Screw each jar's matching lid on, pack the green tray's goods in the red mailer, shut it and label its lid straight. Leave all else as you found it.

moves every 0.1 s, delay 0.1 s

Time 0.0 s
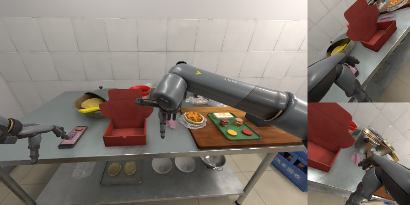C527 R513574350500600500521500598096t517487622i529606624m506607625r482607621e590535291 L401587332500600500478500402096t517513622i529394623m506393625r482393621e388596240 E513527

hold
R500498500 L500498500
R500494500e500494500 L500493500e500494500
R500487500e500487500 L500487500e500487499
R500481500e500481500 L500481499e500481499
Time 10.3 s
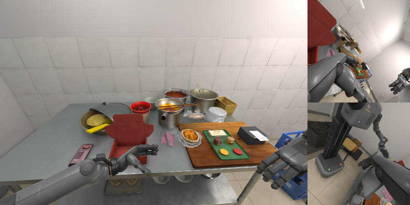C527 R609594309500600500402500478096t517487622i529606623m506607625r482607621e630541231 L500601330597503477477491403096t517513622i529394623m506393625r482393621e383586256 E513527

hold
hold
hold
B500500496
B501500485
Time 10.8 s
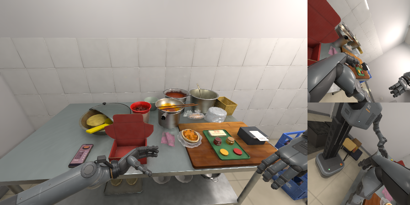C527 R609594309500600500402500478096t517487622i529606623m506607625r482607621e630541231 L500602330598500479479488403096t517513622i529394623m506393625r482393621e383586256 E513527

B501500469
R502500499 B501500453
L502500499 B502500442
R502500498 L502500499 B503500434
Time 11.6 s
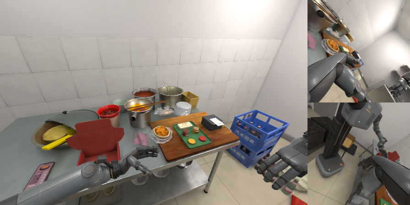C527 R609594309500600500402500478096t517487622i529606623m506607625r482607621e630541231 L500603330598500479479488403096t517513622i529394623m506393625r482393621e383586256 E513527

B502500440
B501500451
B501500464
L498500500 B501500479
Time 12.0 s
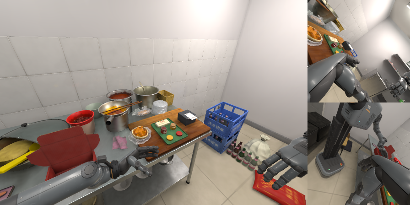C527 R609594309500600500402500478096t517487622i529606623m506607625r482607621e629541231 L500602330598500479479488403096t517513622i529394623m506393625r482393621e383585257 E513527

R498500501 B502500493
L498501501 B510500501
B523500502
B537500502
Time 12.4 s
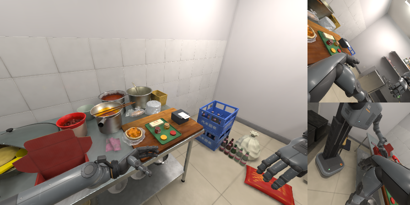C527 R609594310500600501402500478096t517487622i529606623m506607625r482607621e630541232 L500602330598500479479489403096t517513622i529394623m506393625r482393621e383586257 E513527

B548500501
L502502504499500500500 B556500502
B560500502
B560500502
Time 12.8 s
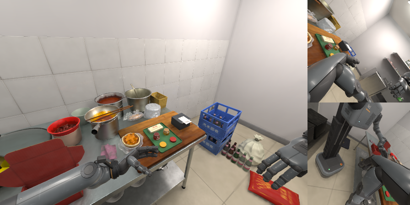C527 R609594309500600500402500478096t517487622i529606623m506607625r482607621e629541231 L500603330598500479479488403096t517513622i529394623m506393625r482393621e383586256 E513527

R499499499 B556500502
B549500502
B539500501
B526500501
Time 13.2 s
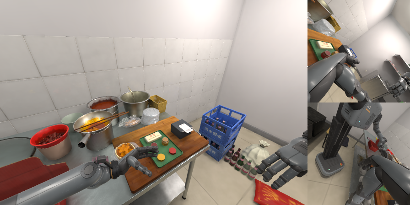C527 R609594309500600500402500478096t517487622i529606623m506607625r482607621e629541230 L500603329598500479479488403096t517513622i529394623m506393625r482393621e383585256 E513527

hold
B502500505
B499500514
B499500527
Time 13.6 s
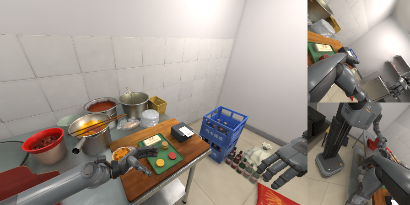C527 R609594309500600500402500478096t517487622i529606623m506607625r482607621e629541231 L500603330598500479479488403096t517513622i529394623m506393625r482393621e383586256 E513527

R499501503 L499501503 B500500540
R499501504 L498501503 B501500550
R498500502499499500500 L498501501500499500500 B500500558
B500500565
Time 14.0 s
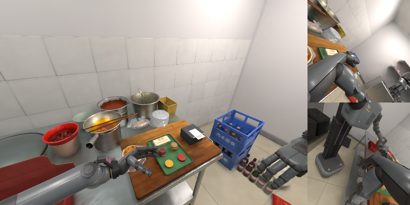C527 R609594309500600500402500478096t517487622i529606623m506607625r482607621e629541231 L500603330598500479479488403096t517513622i529394623m506393625r482393621e383586256 E513527

L499499498 B500500571
B500500576
B500500578
R500500501 B500500580
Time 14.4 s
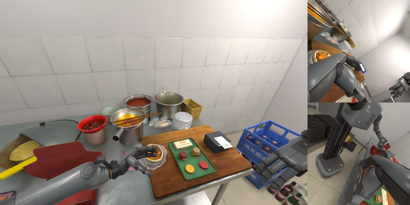C527 R608594310500600500403500477096t517487622i529606623m506607625r482607621e630541232 L500603330598500480480488403096t517513622i529394623m506393625r482393621e383585256 E513527

B500500580
B500500577
B500500572
B500500566
